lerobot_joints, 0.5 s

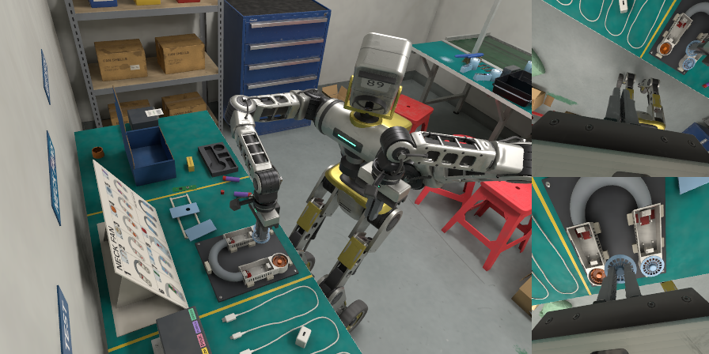R joints 100 10 -103 84 -79 80 -93, 451 7 106, 0 0 -100, -26 -97 0, 14. L joints -11 131 39 112 136 -93 42, 328 258 332, 0 0 -100, 0 -100 0, 4. Torso joints 360. Base. Camera 980 554 983, -53 -55 -65, -76 64 8
{"right_j1.pos": 100.2, "right_j2.pos": 10.3, "right_j3.pos": -103.3, "right_j4.pos": 84.1, "right_j5.pos": -78.7, "right_j6.pos": 79.7, "right_j7.pos": -93.3, "right_grip.pos": 13, "left_j1.pos": -11.3, "left_j2.pos": 130.6, "left_j3.pos": 39.2, "left_j4.pos": 112.0, "left_j5.pos": 135.5, "left_j6.pos": -93.2, "left_j7.pos": 41.9, "left_grip.pos": 4, "t1.pos": 360.3, "forward.pos": 0.0, "left.pos": 0.0, "turn_left.pos": 0.0}

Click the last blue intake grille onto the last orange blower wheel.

{"right_j1.pos": 95.5, "right_j2.pos": -2.4, "right_j3.pos": -104.3, "right_j4.pos": 75.7, "right_j5.pos": -80.9, "right_j6.pos": 77.3, "right_j7.pos": -88.6, "right_grip.pos": 8, "left_j1.pos": -11.3, "left_j2.pos": 130.7, "left_j3.pos": 39.2, "left_j4.pos": 112.0, "left_j5.pos": 135.6, "left_j6.pos": -93.2, "left_j7.pos": 41.9, "left_grip.pos": 6, "t1.pos": 360.3, "forward.pos": 0.0, "left.pos": 0.0, "turn_left.pos": 0.0}
